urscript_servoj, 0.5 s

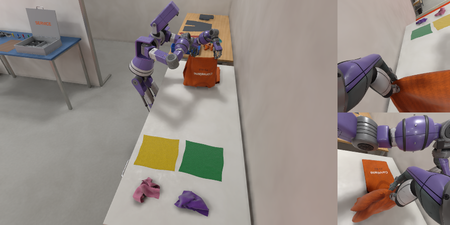R joints 109 32 -67 121 -103 80 -144, 412 27 1146, 0 0 -100, 62 79 0, 0, tips 16 46 121, 26 57 126, 5 58 125, -13 52 122. L joints 93 14 -29 70 59 -90 -18, 630 56 1147, 5 -7 -100, -62 78 -8, 2, tips 15 -32 124, 21 -49 125, 2 -47 126, -13 -47 121. Torso joints 471. Base. Camera 742 -1711 1956, -23 72 -66, 95 32 2
servoj([1.8943, 0.5539, -1.1673, 2.1032, -1.7926, 1.3935, -2.5100]) # right
rq_move(255) # right
set_thumb([0.016, 0.046, 0.121]) # right
set_index([0.026, 0.057, 0.126]) # right
set_middle([0.005, 0.058, 0.125]) # right
set_ring([-0.013, 0.052, 0.122]) # right
servoj([1.6153, 0.2422, -0.5139, 1.2164, 1.0292, -1.5704, -0.3175]) # left
rq_move(251) # left
set_thumb([0.015, -0.032, 0.124]) # left
set_index([0.021, -0.049, 0.125]) # left
set_middle([0.002, -0.047, 0.126]) # left
set_ring([-0.013, -0.047, 0.121]) # left
set_torso([0.471])
set_base([0.000, 0.000, 0.0000])

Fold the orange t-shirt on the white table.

servoj([1.7980, 0.7399, -1.1589, 2.1890, -1.8053, 1.3335, -2.5875]) # right
set_thumb([0.020, 0.071, 0.107]) # right
set_index([0.020, 0.037, 0.116]) # right
set_middle([0.005, 0.047, 0.120]) # right
servoj([1.5767, 0.1490, -0.5711, 1.1898, 0.9474, -1.4758, -0.2666]) # left
rq_move(255) # left
set_thumb([0.020, -0.069, 0.107]) # left
set_index([0.018, -0.026, 0.113]) # left
set_middle([0.006, -0.036, 0.119]) # left
